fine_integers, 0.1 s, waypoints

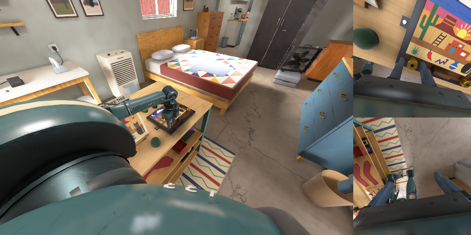R 356 -216 319, 0 0 -100, 0 -100 0, 110. L 446 384 57, 0 -1 -100, 98 17 0, 40. Base. Head 39 44. Camera 93 52 573, 56 46 -69, 64 -77 0
35607,-21598,31885,-31416,1,-1,11000,44648,38439,5694,20142,24006,-128,3999,0,0,0,6892,7663

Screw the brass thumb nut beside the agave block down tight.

35609,-21602,31881,-31414,3,2,11000,44651,38464,5673,19524,24498,-90,3999,-15,-2,0,6786,7661
